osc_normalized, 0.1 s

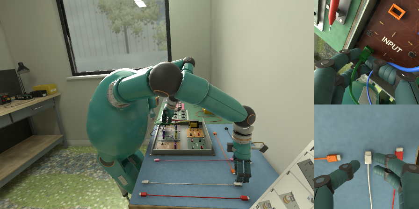R 512 -376 46, 0 1 -100, -3 -100 -1, 21, tips 0 -19 146, 12 18 147, -12 18 146. L 203 139 42, -32 33 -89, 40 -80 -44, 0, tips 0 6 143, 12 -15 148, -12 4 141. Base. Camera 305 -937 501, -13 95 -28, 99 11 -8

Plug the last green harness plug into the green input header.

[0.000, 0.000, 0.000, 0.000, 0.000, 0.000, 0.68, 0.000, 0.000, 0.000, 0.000, 0.000, 0.000, 0.000, 0.000, 0.000, 0.000, -0.001, -0.022, 0.000, 0.000, 0.000, 1.00, 0.000, 0.000, 0.000, 0.000, 0.000, 0.000, 0.000, 0.000, 0.000, 0.000, 0.000, 0.000]
